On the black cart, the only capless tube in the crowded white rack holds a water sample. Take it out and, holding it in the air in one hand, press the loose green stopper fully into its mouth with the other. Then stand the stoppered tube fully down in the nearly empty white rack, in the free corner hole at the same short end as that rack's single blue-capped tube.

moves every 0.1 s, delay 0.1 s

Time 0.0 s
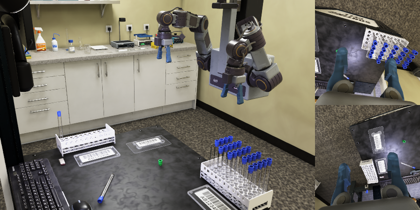C520 R506572587500600500549500413072e550534635 L568591507500600500549500413072e592532561

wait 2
Re499497506
Re499495510
hold
Re498495511
hold
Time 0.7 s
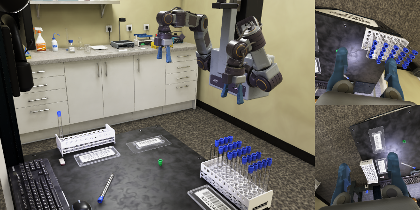C520 R506572587500600500549500413072e550533637 L568591507500600500549500413072e592532561

hold
hold
hold
hold
hold
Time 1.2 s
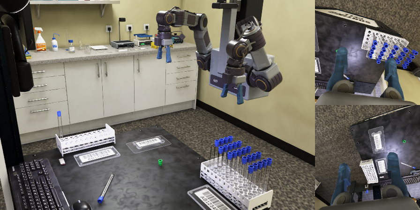C520 R506572587500600500549500413072e549532639 L568591507500600500549500413072e592532560

B501499502
B503498508
B506496517
B509494525
B512491533
B515490540
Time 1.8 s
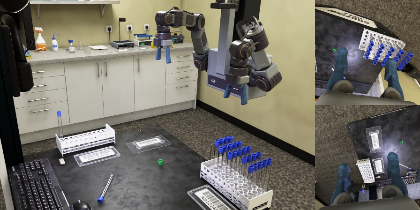C520 R505572581500600500554500416072e546532636 L571591505500600500554500416072e592532560

B518488548
B520487554
B523485560
B525484566
B526483571
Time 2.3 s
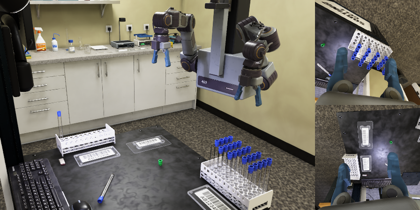C520 R502572562500600500570500429072e532532625 L583591501500600500570500429072e592532559

B528482575
B529482578
B530481580
B531481581
B532480582
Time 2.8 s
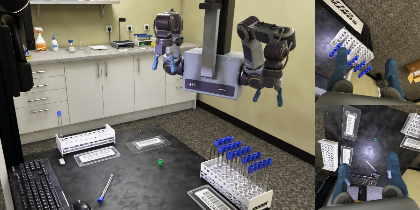C520 R506572535500600500588500452072e517532604 L600591499500600500588500452072e592532557

B531481582
B531481582
B530481580
B529482577
B527483573
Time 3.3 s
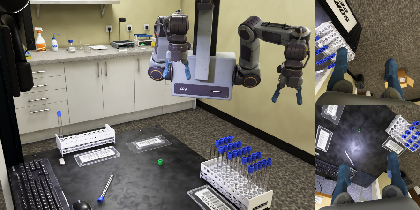C520 R518572507500600500598500481072e507532577 L619591502500600500598500481072e593532556

B526483569
B524484564
B522486559
B519487552
B517489545
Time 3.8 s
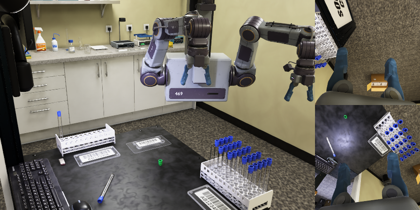C520 R533572489500600500600500505072e506532553 L632591509500600500600500505072e595532555

B514490538
B511492531
B508494523
B505497514
B502499506
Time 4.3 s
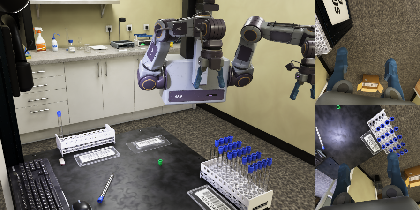C520 R542572482500600500598500517072e507532541 L638591514500600500598500517072e595532554

hold
hold
hold
hold
R495506500503502498460
R490512500507505496500
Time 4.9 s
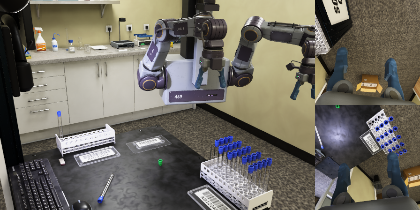C520 R542572482500600500598500518072e508532540 L638591514500600500598500518072e595532554

R482520499511509493500
R477526499515511491500
R474529499517513490500
R474530499518513490500
R474530498518514490500
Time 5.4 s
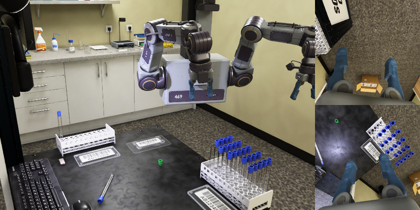C520 R534581482512598517599487503039e498533534 L638591514500600500598500518072e596532554

R474530498518514489500
R474530498518514489500
R474529498518514489500
R474529498518514489500
R474529498518514490500
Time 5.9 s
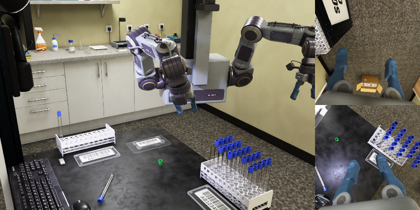C520 R524593481533587537594474478032e482539524 L638591514500600500598500518072e596532554

R474529498518514489500
R474528498518514489500
R474529498518514489500
R475529497518514490500
R479528497518514489500
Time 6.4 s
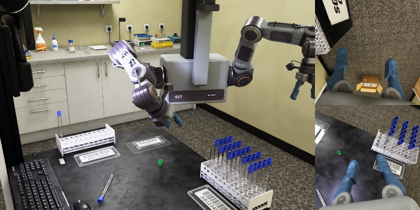C520 R513605480554569549582469453032e467552518 L638591514500600500598500518072e596532554

R484528498518514489500
R492527498518514489500
R500525499518514489500
R510523499518514489500
R519522500518514489500
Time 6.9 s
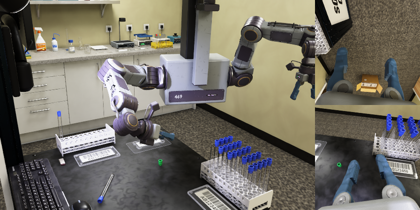C520 R509617479573545551566473430032e456568514 L638591514500600500598500518072e595532554

R528520500518514489500
R534519500518514489500
R537517500518514489500
R540517501518515489500
R545518503518515489500
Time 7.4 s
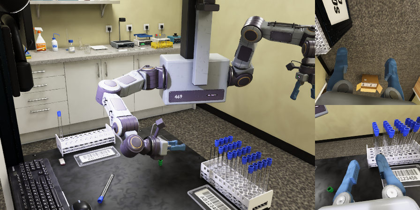C520 R521625479587521545548485414032e452588513 L638591514500600500598500518072e595532554

R549517506517515489500
R546514508514512491500
R539510509510509493500
R525505506506506496500
R514502503
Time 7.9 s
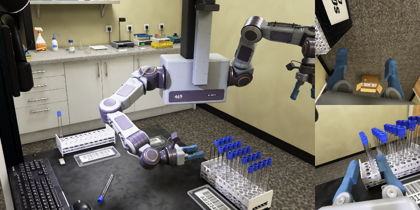C520 R539631482595502532532499405032e453607516 L638591514500600500598500518072e595532554

hold
hold
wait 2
R500500500
R501501501
R507503502
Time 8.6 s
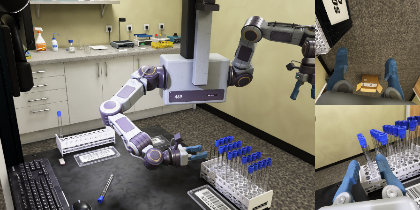C520 R541631482595500530530500405032e454610517 L638591514500600500598500518072e595532554

R514505504
R519506506
R521506507
R519506506499500500500
R516504505
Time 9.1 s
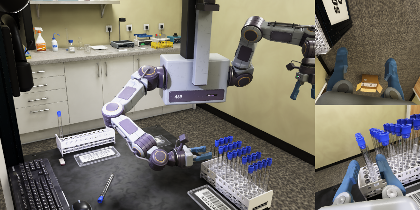C520 R546633484595500530530500405032e457611516 L638591514500600500598500518072e595532554

R511502503
R506501502500500500500
hold
R500500500500500500468
R500500500
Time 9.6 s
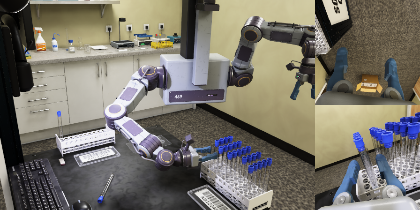C520 R551634485595500531531500405032e459612515 L638591514500600500598500518072e595532554

hold
hold
hold
hold
hold
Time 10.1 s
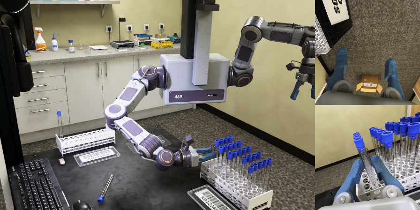C520 R551634485595500531531500405015e459612515 L638591514500600500598500518072e595532554

hold
hold
hold
R500490500
R500480500
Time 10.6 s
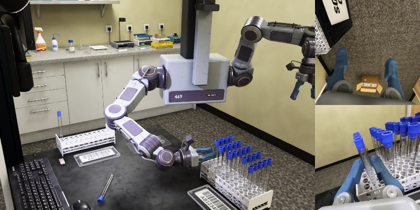C520 R551634485595500531531500405014e459612515 L638591514500600500598500518072e595532554

R500468500
R499461500
R497458499
R493460498
R486471495
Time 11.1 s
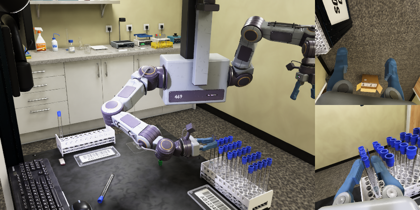C520 R551622485595500530530500405014e456608515 L638591514500600500598500518072e596532554

R481482494
R485492495
R491497498
hold
hold
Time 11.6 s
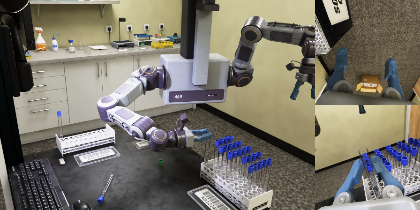C520 R545614483595500530530500405014e452605516 L638591514500600500598500518072e596532554

R500500500
hold
B500500498
B500500491
B500500480
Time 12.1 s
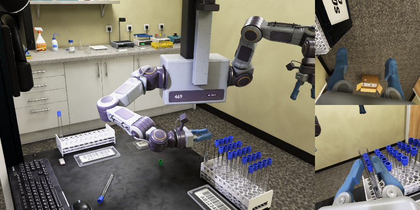C520 R545614483595500530530500405014e452605516 L638591514500600500598500518072e595532554

B500500469
B501501460
B501501451
B501501443
B501500436
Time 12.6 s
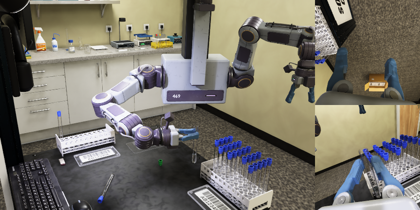C520 R532614483598500518518500402014e444605528 L629591502500600500600500505072e591532547

B501500431
B501501426
B501501423
B501501421
B501501420
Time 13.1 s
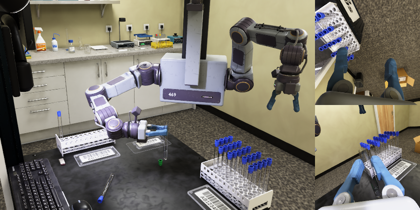C520 R505614489600500492492500400014e432605555 L603591481500600500598500479072e579532535

B502501421
B502500424
B501500428
B501501432
B501501439
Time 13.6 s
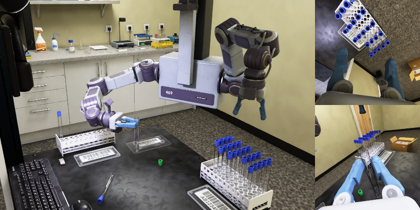C520 R478614503593500463463499407014e427605587 L570591467500600500587500451072e562532525

B501500446
B500500455
B500500464
B500501474
B501501484
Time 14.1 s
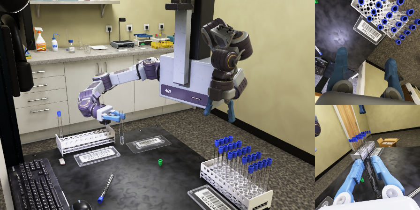C520 R463614516584500446446500416014e429605609 L547591464500600500576500436072e550532522

hold
hold
hold
hold
hold
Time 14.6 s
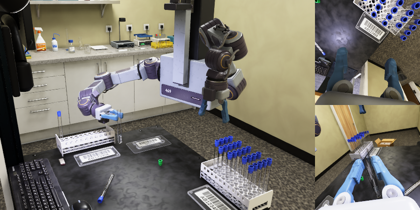C520 R462614518583500444444500417014e430605611 L543591463500600500575500433072e548532522

hold
Le509495504
Le516490507
Le522488509
Le524488509
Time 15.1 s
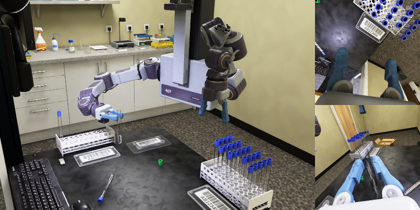C520 R462614518583500444444500417014e430605611 L543591463500600500575500434072e551530523

Le524489508
Le524491506
L500500501500500500466e522493504
R505503498500502500500 L495505507e512495506
R511506496500504500500 L489513515e501497510
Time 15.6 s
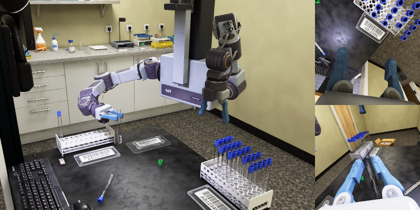C520 R462614518583500444444500417014e430605611 L543591463500600501575501433072e561526525

R517509494500506500500 L480523526e491499516
R520511493500507500500 L473532536e486500520
R521512492501508500500 L467538543e486501520
R522513491501508500500 L465541547500500500500e486501518
R520512492500508500500 L465542548
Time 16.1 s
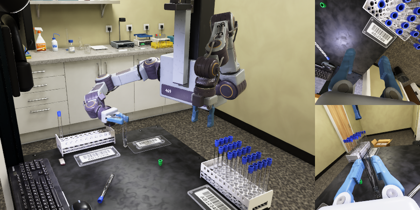C520 R468618516578500438438500422014e431608613 L535601474500600500575500433041e558526531

R519511493500507500500 L465542548
R513508495500506500500 L465542548e489504502
L464542548e493504492
L464542548e493505483
L464541548e488509478
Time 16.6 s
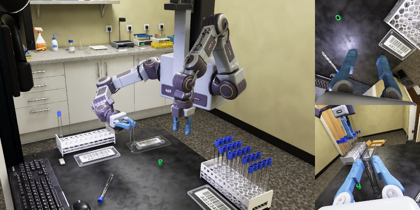C520 R475622513572500431431500428014e433612613 L520619494501600500575499433038e552527534

L465544546e481514473
L468547543e472521472
L473554535e465530470
L479559527e460537473
L487556517e465538476
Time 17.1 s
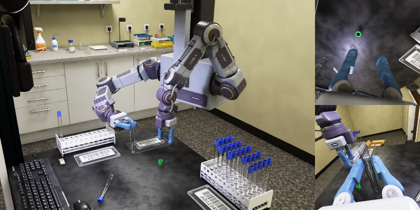C520 R475622513572501431431500428014e433612613 L507638511501600500575499433038e543534524

L493546510e474534478
L497530504e485523483
L499516501
hold
hold
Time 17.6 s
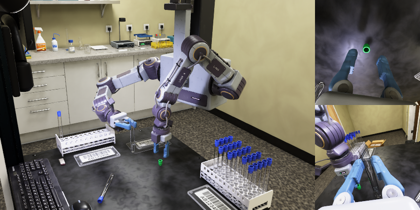C520 R475622513572501431431500428014e433612613 L503655516501600500575500433038e532546516

hold
L499510501
L499519501e491516492
L499524501e490522486
L499523501e492521487
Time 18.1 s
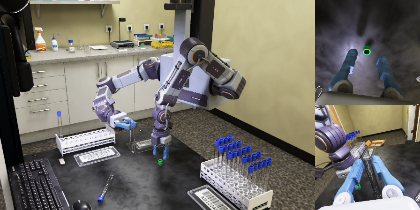C520 R475622513572501431431500428014e433612613 L503658516500600500575500433038e531549515

L500515500
L500508500
hold
L500501500500500500462
hold
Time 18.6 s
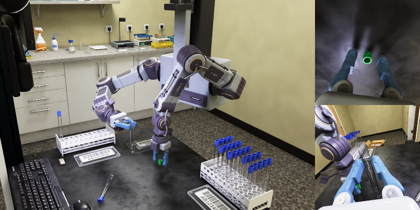C520 R475622513572501431431500428014e433612613 L503664516500600500575500434038e529554512

hold
hold
hold
hold
hold
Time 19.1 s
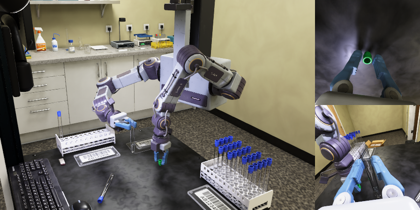C520 R475622513572501431431500428014e433612613 L503665516500600500575500433016e529554512

hold
hold
hold
hold
hold
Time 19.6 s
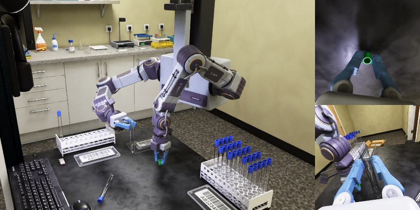C520 R475622513572501431431500428014e433612613 L503664516500600500575500433015e529554512

L500488500
L499474500
L497455500
L494442499
L492433499500500500500
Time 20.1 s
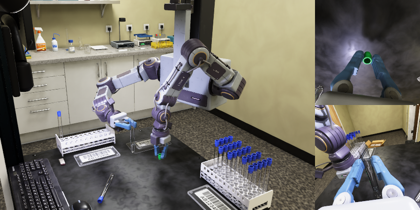C520 R475622513572500431431500428014e433612613 L502655516500600500575500434015e532549513

L490429499
L489428499
L487428500
L486429500
L483431499
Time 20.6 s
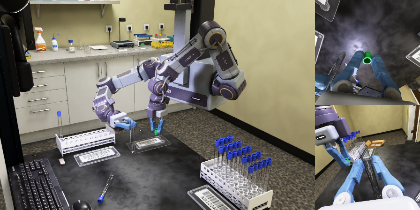C520 R475622513572500431431500428014e433612613 L498626516499600500575501434015e547533520

L470441498
L456454496
L446474495
L446491495
L459506496
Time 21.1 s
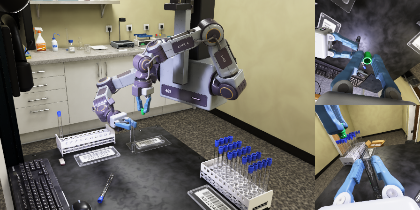C520 R475622513572500431431500428014e433612613 L483606514500600500575500434015e546532526

L475514498
L488513499
hold
hold
hold
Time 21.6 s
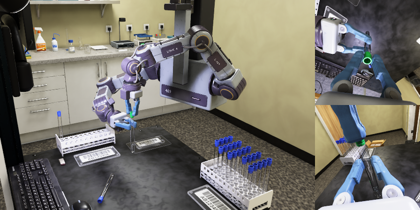C520 R475622513572501431431500428014e433612613 L474609514500600500575500433015e537538526

hold
L500503500
L501505500
L501508500
L501509500
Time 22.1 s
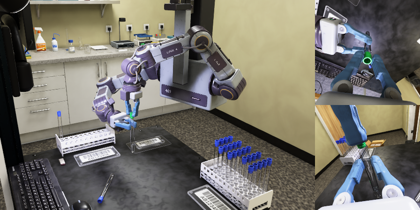C520 R475622513572501431431500428014e433612613 L474610514500600500575500433015e536538526

L500510500
L500510500
L500510500
L500511500
L500512500
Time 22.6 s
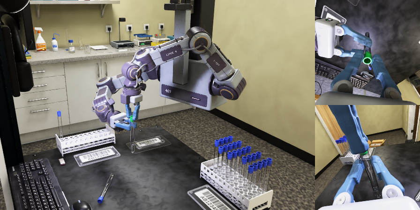C520 R475623513572501431431500428014e433612613 L474614514500600500575500433015e536539525

L500513500
L500512500
hold
hold
L501505501
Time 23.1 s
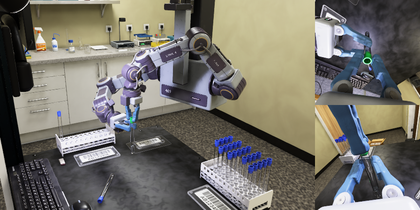C520 R475624513572502430430501428014e433613613 L474615514499600500575501434014e535539525

L501500501
L501497501
L500496501
L500497500
R500500500 L500498500
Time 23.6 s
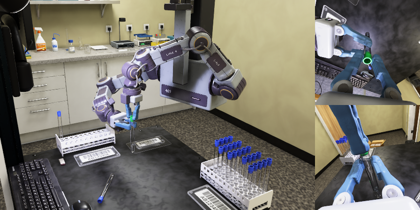C520 R475622513572500431431500428014e433612613 L474613514500600500575500434014e536539526

hold
hold
L500500500500500500519
hold
hold
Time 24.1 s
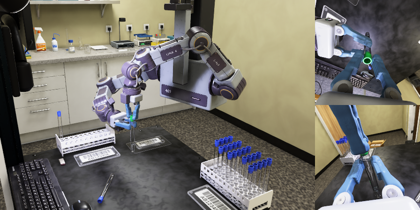C520 R475622513572500431431500428014e433612613 L474613514500600500575500434017e536539526

hold
hold
hold
L500498500
L500490500
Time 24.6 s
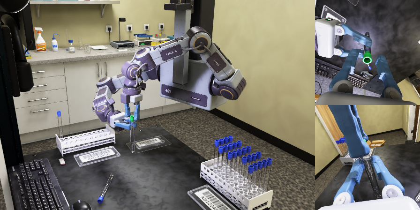C520 R475622513572500431431500428014e433612613 L474613514500600500575500434034e536539526

L501481500
L510471496
R499500500 L520466490
R493499502500503500500 L534468483
R484497504500508500500 L543473478
